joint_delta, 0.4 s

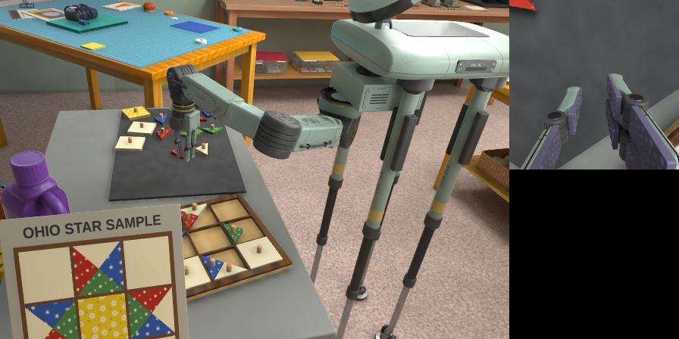R joints -44 106 81 107 72 94 69, 683 -92 97, 0 0 -100, -73 68 0, 24. Torso joints 571. Base. Camera 798 1024 750, -25 -81 -53, -96 25 7

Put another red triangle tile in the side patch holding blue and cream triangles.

R650504536438508481420500 B500500500
